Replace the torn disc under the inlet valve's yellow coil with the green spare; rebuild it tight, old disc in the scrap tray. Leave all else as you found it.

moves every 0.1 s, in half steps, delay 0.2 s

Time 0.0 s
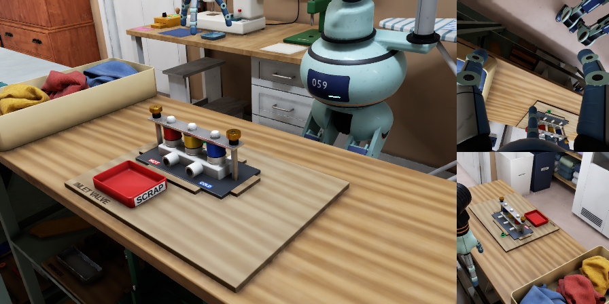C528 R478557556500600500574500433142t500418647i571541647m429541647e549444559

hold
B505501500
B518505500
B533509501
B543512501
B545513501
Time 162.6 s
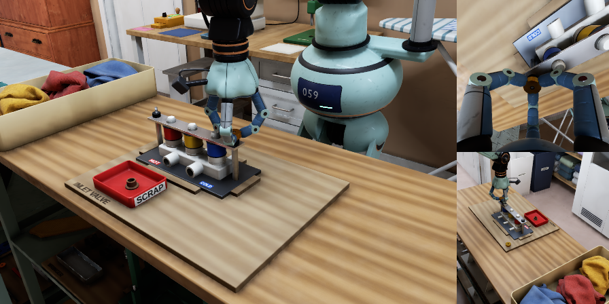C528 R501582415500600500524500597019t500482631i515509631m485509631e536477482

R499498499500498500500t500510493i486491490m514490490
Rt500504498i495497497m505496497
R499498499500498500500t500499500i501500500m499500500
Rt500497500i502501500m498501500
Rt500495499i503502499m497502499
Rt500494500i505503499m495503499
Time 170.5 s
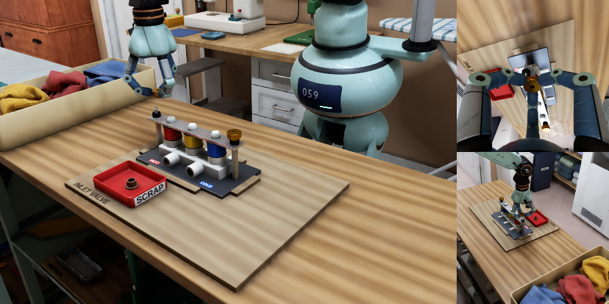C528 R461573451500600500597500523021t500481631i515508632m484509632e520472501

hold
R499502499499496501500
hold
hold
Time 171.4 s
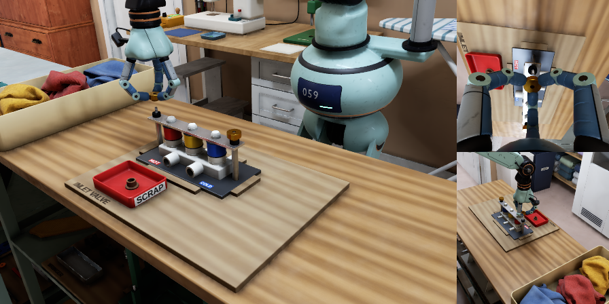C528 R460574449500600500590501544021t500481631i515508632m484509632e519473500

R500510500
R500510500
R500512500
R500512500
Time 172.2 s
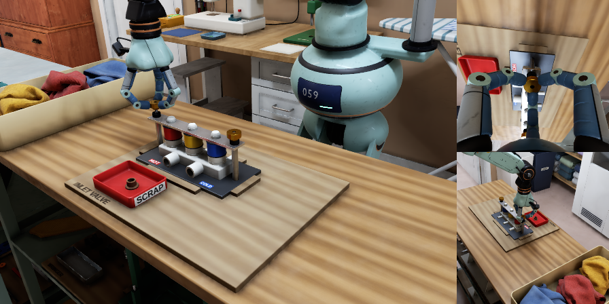C528 R460579449500600500590500544021t500481631i515508632m484509632e518476499

R500502500
R500500500
hold
Ri490495493
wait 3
R500500500500548500500m509494494
R500500500500598500500
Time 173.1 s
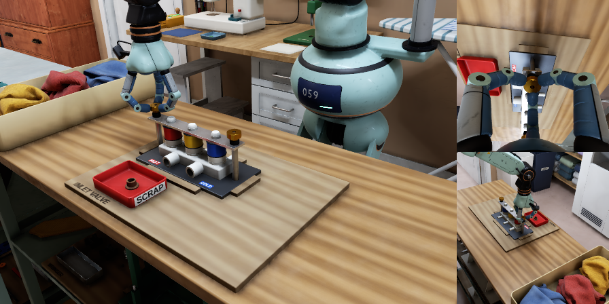C528 R459580449500600500590500544020t500481631i515508632m484509632e517476499

R500500500500618500500
R500500500500620500500
R500500500500620500500
R501500499500620500500
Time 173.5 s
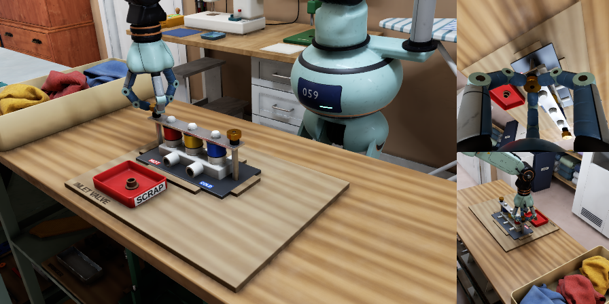C528 R460580449500600500594500467020t500481631i515508632m484509631e518476499

R501500499500620500500
R500500500500620500500
R499500499500622500500
R499500499500620500500
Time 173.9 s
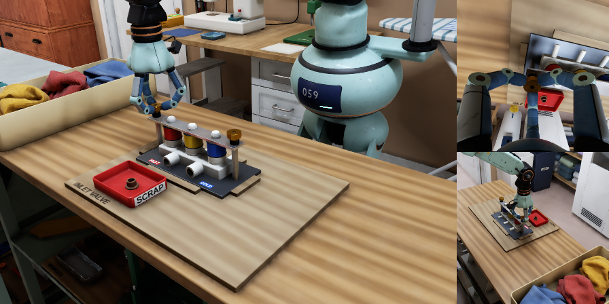C528 R460580449500600500533500405020t500481631i515508632m484509631e518476499

R499500499500620500500
R499500499499618499500
R499500499499618499500
R497500500500620500500i489497493m509494495
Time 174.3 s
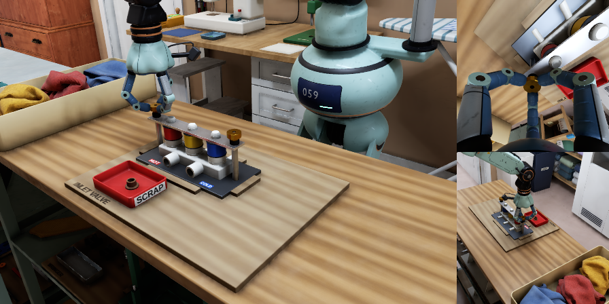C528 R459580449500600500447500415020t500481631i515508632m484509631e518476498

R497500500500618500500
R497500500500620500500
R499500501500620500500
R499500501500620500500
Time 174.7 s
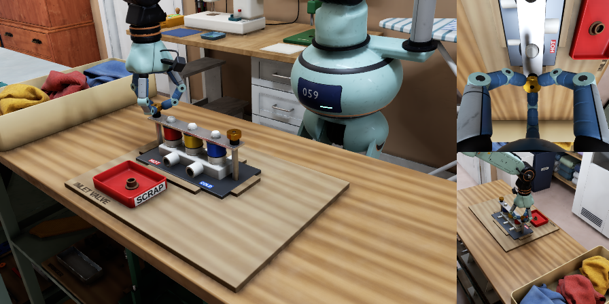C528 R459580449500600500401500488020t500481631i515508632m484509632e517477498

R499500501500622500500
R499500501500620500500
R499500501500620500500
R499500501500618500500
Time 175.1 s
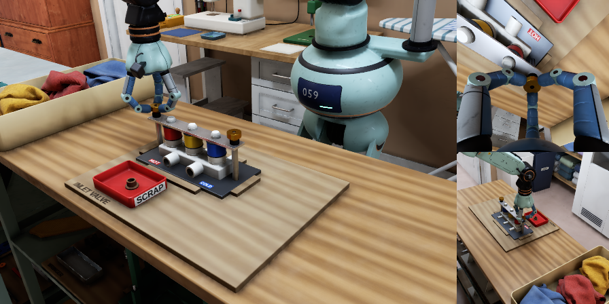C528 R459580449501600500429500571020t500481631i515508631m484509632e517477498

R500500503501618501500
R501500501501620501500
R501500501500620500500
R501500501500612500500t500504498i492497495m507495496
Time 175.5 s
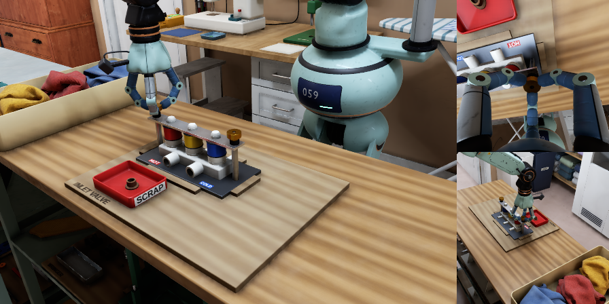C528 R459580449501600500499500600020t500481631i515508631m484508632e517477499

R500500500501572501500t500501500i497499499m503498499
R500500500t500499500i501500500m499500500
R500500500500504500500t500497500i503502500m497502500
Rt500496500i503502500m497502500
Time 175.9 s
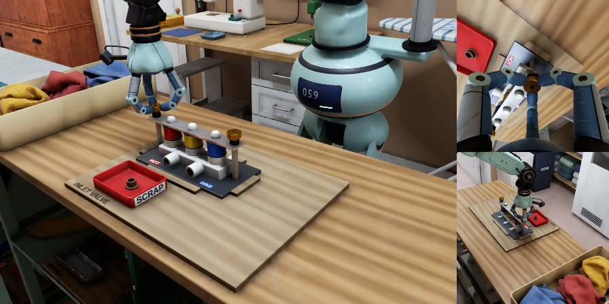C528 R459580449500600500560500580022t500480632i516508632m483509632e517476499

hold
Ri503502500m498501500
R500500500500492500500i503502500m499501500
R500500500500450500500m499501500
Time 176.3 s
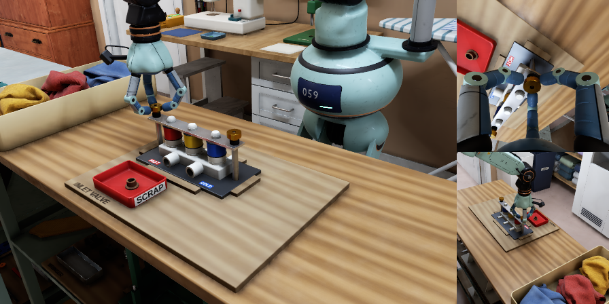C528 R459580449500600500560500580029t500476632i519510632m480511632e517476499

R501500499500406500500t500500501
R501500499500386500500
R501500499500382500500
R500500500500378500500m500501500
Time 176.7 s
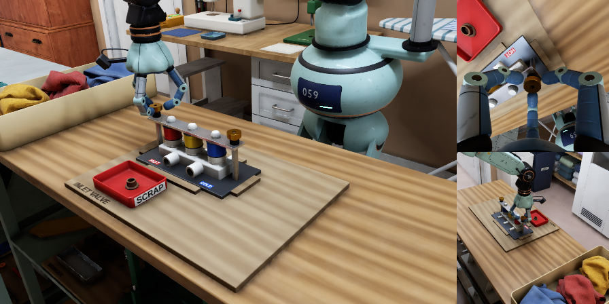C528 R459580449500600500518500598032t500476632i521512632m479511632e517476499

R500500500500380500500
R500500500500380500500i500500501
R500500500500380500500
R500500500500380500500
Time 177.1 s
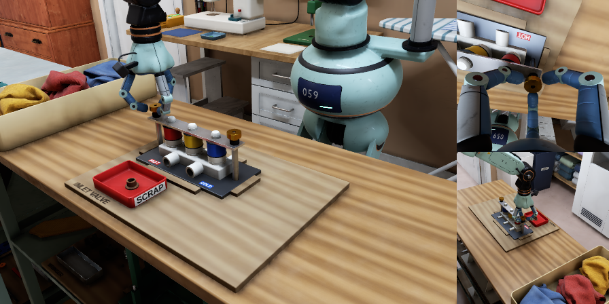C528 R460580449500600500426500567032t500476633i521512632m479512632e517476499

R500500500500380500500
R500500500500380500500
R499500501500380500500
R497500500500380500500
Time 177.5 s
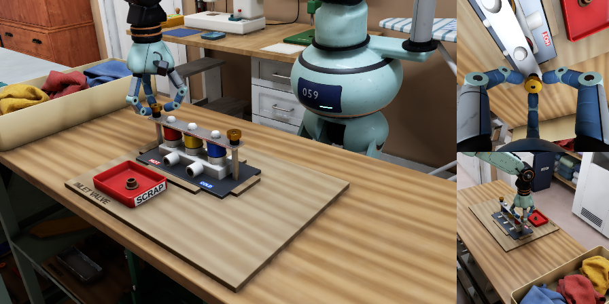C528 R460580449500600500401500484032t500476633i521512633m479512632e518476499

R499500499501380499500
R501500499501380499500
R500500500500380500500
R500500500500380500500
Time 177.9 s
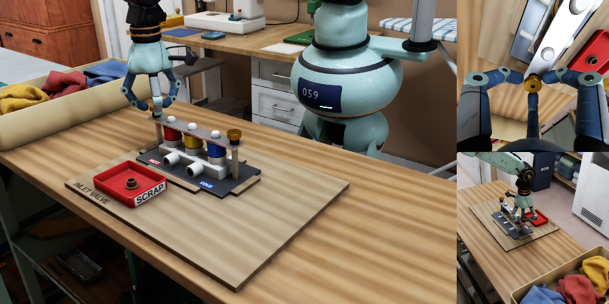C528 R459580449500600500441500419032t500476633i521512633m479512632e517476499

R500500500500380500500
R500500500500380500500
R500500500500380500500
R500500500500380500500
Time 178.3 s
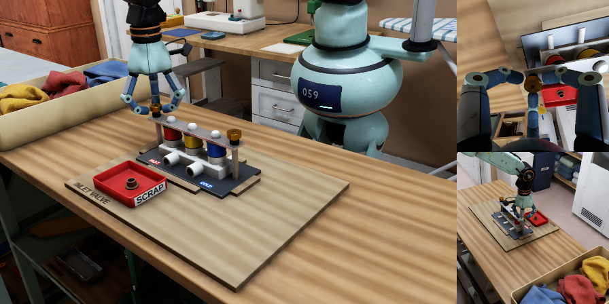C528 R459580449500600500537500407032t500476633i521512633m479512632e517476499

R500500500500380500500
R500500500500380500500
R500500500500382500500
R500500500500380500500
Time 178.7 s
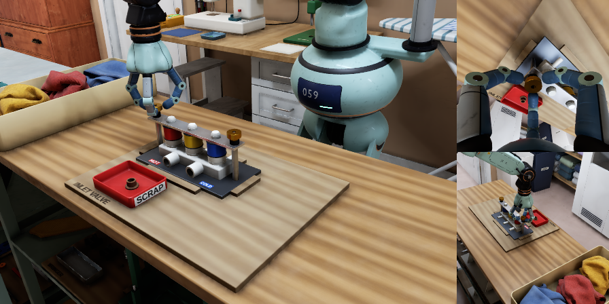C528 R459580449500600500596500472032t500476633i521512633m479512632e517476499

R500500500500388500500t500505500i495497500m504497500
R500500500500432500500
Rt500505500i495497500
Rt500504500i495497500m504498500
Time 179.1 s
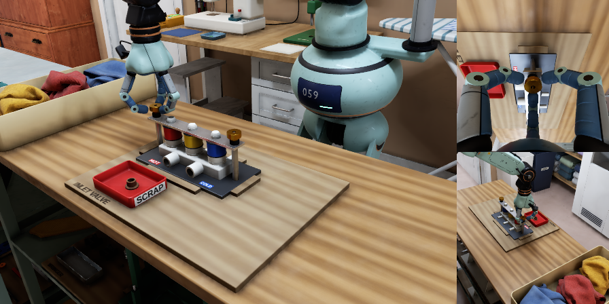C528 R459581449500600500591500542028t500478633i519511633m481511632e517476499

R500500500500500500500t500499500i499500499m501500500
Rt500501498i495497496m505498497
Rt500504496i491495493m509495494
R500500500500508500500t500507495i488494492m511494492
R500498500499550501500i489494493m510494493
